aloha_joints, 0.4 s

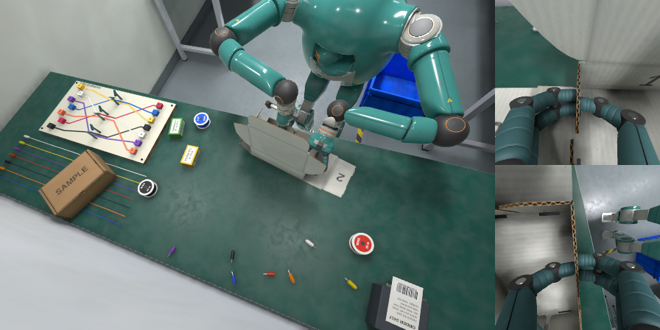R joints 118 47 -77 100 -80 89 79, 467 -36 40, -10 -1 -100, -100 1 10, 0, tips 0 -9 129, 12 5 130, -12 6 130. L joints 96 59 -73 124 -153 84 0, 586 115 25, 78 -1 -63, -2 -100 -1, 0, tips 0 8 128, 12 -8 130, -12 -7 132. Torso joints 354. Base. Camera 913 165 824, -28 -30 -91, -52 85 -12
[1.672, 1.033, -1.277, 2.165, -2.673, 1.460, 0.009, 0.00, 0.000, 0.008, 0.128, 0.012, -0.008, 0.130, -0.012, -0.007, 0.132, 2.052, 0.817, -1.349, 1.740, -1.393, 1.554, 1.382, 0.00, 0.000, -0.009, 0.129, 0.012, 0.005, 0.130, -0.012, 0.006, 0.130, 0.354, 0.000, 0.000, 0.000]

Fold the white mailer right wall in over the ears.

[1.636, 1.020, -1.312, 2.178, -2.810, 1.465, 0.041, 0.00, 0.000, -0.007, 0.118, 0.012, 0.006, 0.122, -0.012, 0.009, 0.121, 2.052, 0.809, -1.350, 1.727, -1.397, 1.551, 1.377, 0.00, 0.000, 0.005, 0.118, 0.012, -0.008, 0.122, -0.012, -0.008, 0.121, 0.354, 0.000, 0.000, 0.001]
